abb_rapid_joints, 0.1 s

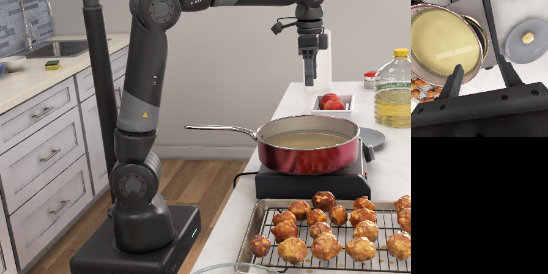R joints -13 8 23 91 -3 82 37, 459 275 259, 0 0 -100, 0 100 0, 66. Camera 641 -1303 670, -28 90 -33, 96 26 -9
MoveAbsJ [-13.3,7.8,23.2,90.7,-3.1,82.3,36.9], vmax, fine, tool0;
g_MoveTo 66.0;

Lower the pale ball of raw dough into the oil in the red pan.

MoveAbsJ [-17.0,13.3,24.5,88.0,-5.5,79.7,42.0], vmax, fine, tool0;
